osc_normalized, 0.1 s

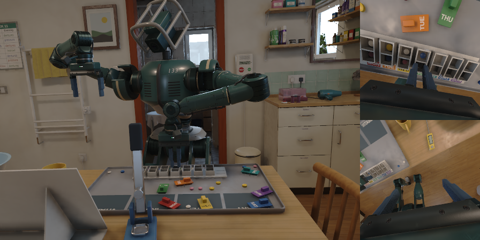R 351 -224 1111, 0 0 -100, 0 -100 0, 110. L 364 131 844, 0 0 -100, 23 -97 0, 14. Base. Camera 1239 435 1191, -94 -30 -19, -29 95 -5

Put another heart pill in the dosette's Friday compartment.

[0.000, 0.000, 0.000, 0.000, 0.000, 0.000, -1.00, 0.000, 0.000, 0.000, 0.000, 0.000, 0.000, 0.56, 0.000, 0.000, 0.000]
